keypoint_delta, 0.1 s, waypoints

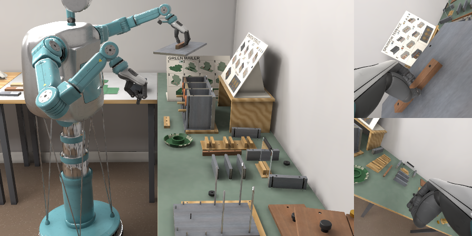R -147 485 1426, 0 100 0, 98 0 -21, 0, tips 21 44 80, 17 47 124, 6 43 74. L 35 414 2305, 5 99 14, -93 0 37, 13, tips 16 -34 124, 20 -62 125, 5 -62 126. Base. Camera 788, 1 36 93, 100 -2 0

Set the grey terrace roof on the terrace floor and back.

R500500502500500499500500499t500501501i499501501m500501500 L500497501512500496489499505t503460477i500529486m500516492 B482480480
